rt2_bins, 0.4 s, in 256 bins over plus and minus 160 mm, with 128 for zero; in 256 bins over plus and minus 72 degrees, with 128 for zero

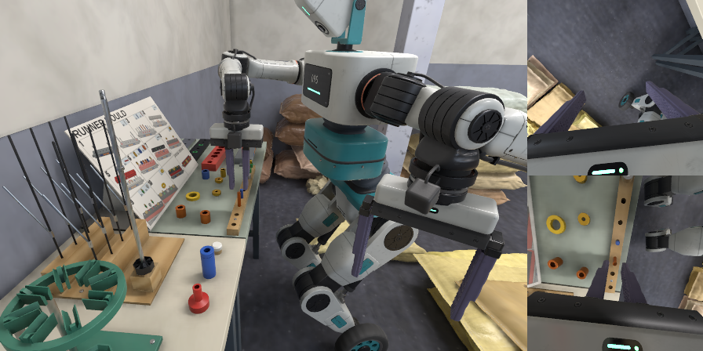R 383 101 91, 0 -1 -100, -96 28 0, 26. L 180 520 116, 0 0 -100, 71 -71 0, 128. Base. Camera 450 772 450, -18 -88 -44, -98 19 1

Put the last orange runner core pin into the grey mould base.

0 128 128 121 128 128 128 203 128 128 128 128 128 128 0 128 128 128
